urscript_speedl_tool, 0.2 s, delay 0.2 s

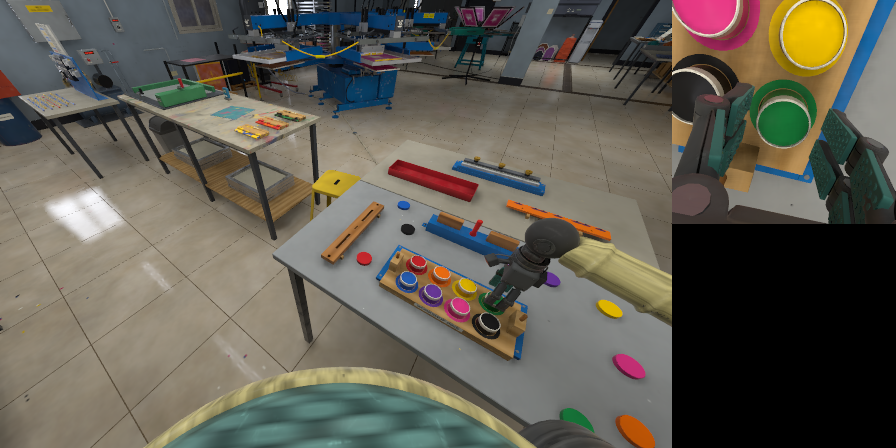R 460 597 345, -1 100 1, 58 0 81, 61. Base. Head -4 43. Camera 679, 0 69 73, 100 0 0

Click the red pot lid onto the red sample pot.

speedl(in_tool([0.219, -0.034, -0.061, 0.00, 0.00, 0.00]), a=5)
rq_move(82)
set_base([0.000, 0.000, 0.00])
set_head([0.00, 0.00])
